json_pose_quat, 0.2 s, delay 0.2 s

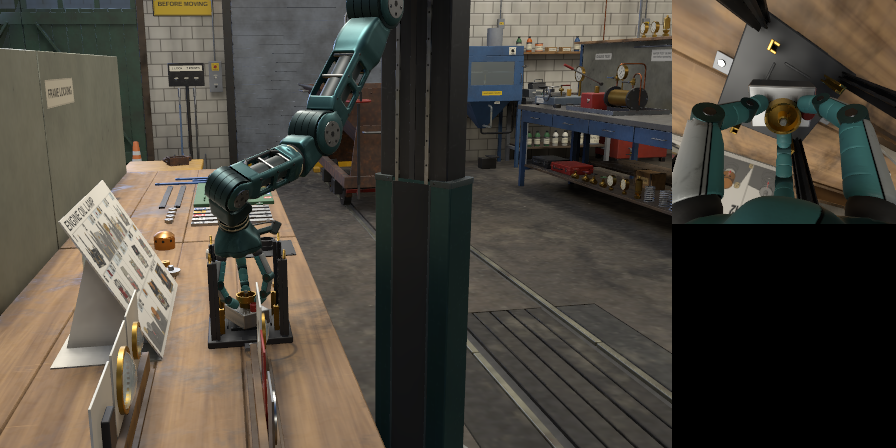R 488 1 71, -8 7 -99, 63 78 0, 38, tips 0 -28 152, 22 13 152, -24 14 152. Base. Camera 1306 969 517, -73 -65 -23, -66 75 -1
{"arm": {"position": [0.488, 0.001, 0.071], "rotation": [0.052, -0.333, -0.941, -0.019], "gripper": 0.038, "thumb": [0.000, -0.028, 0.152], "index": [0.022, 0.013, 0.152], "middle": [-0.024, 0.014, 0.152]}, "base": [0.000, 0.000, 0.000]}

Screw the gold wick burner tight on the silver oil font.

{"arm": {"position": [0.488, 0.002, 0.071], "rotation": [0.055, -0.064, -0.996, -0.005], "gripper": 0.042, "thumb": [0.000, -0.031, 0.152], "index": [0.024, 0.014, 0.152], "middle": [-0.026, 0.015, 0.152]}}
